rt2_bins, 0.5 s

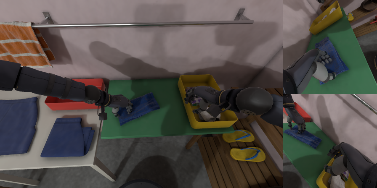R 436 -210 973, 10 13 -99, 91 38 14, 33, tips 15 23 124, 21 71 125, 4 71 125, -12 72 122, -28 74 110. L 481 93 839, 1 -2 -100, -41 91 -2, 42, tips 15 -18 124, 21 -75 125, 4 -75 125, -12 -76 121, -27 -78 109. Base. Head 0 50. Camera 127 0 1416, 64 0 -76, 0 -100 0

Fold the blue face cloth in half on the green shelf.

0 128 128 128 128 128 128 167 128 128 128 128 128 128 128 128 128 128 128 128 128 128 128 128 128 128 128 128 128 141 128 128 128 128 128 128 127 128 128 128 128 128 128 128 128 128 128 128 128 128
